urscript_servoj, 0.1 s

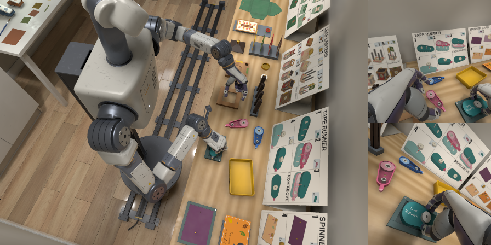R joints 16 14 -61 112 -14 -96 72, 411 -15 851, 0 1 -100, 98 -22 0, 36, tips 15 21 124, 23 72 125, 7 72 125, -10 40 66, -21 39 60. L joints 1 49 -11 126 56 -56 41, 457 187 999, -1 -56 -83, -100 7 -3, 43, tips 15 -7 124, 15 -86 126, 6 -44 75, -10 -40 66, -21 -39 60. Torso joints 794. Base. Camera 344 -465 1942, -9 44 -89, 98 19 0
servoj([0.2812, 0.2492, -1.0631, 1.9476, -0.2468, -1.6689, 1.2500]) # right
rq_move(159) # right
set_thumb([0.015, 0.021, 0.124]) # right
set_index([0.023, 0.072, 0.125]) # right
set_middle([0.007, 0.072, 0.125]) # right
set_ring([-0.010, 0.040, 0.066]) # right
set_little([-0.021, 0.039, 0.060]) # right
servoj([0.0157, 0.8630, -0.1898, 2.2043, 0.9756, -0.9859, 0.7222]) # left
rq_move(141) # left
set_thumb([0.015, -0.007, 0.124]) # left
set_index([0.015, -0.086, 0.126]) # left
set_middle([0.006, -0.044, 0.075]) # left
set_ring([-0.010, -0.040, 0.066]) # left
set_little([-0.021, -0.039, 0.060]) # left
set_torso([0.794])
set_base([0.000, 0.000, 0.0000])

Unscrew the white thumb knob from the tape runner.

servoj([0.2702, 0.1965, -1.0577, 1.9138, -0.3141, -1.7536, 1.3288]) # right
rq_move(160) # right
set_little([-0.021, 0.039, 0.059]) # right
servoj([0.0191, 0.8607, -0.1928, 2.2060, 0.9713, -0.9896, 0.7256]) # left
set_index([0.015, -0.087, 0.125]) # left
set_middle([0.006, -0.044, 0.074]) # left
set_ring([-0.009, -0.040, 0.066]) # left
set_base([0.000, 0.000, -0.0002])
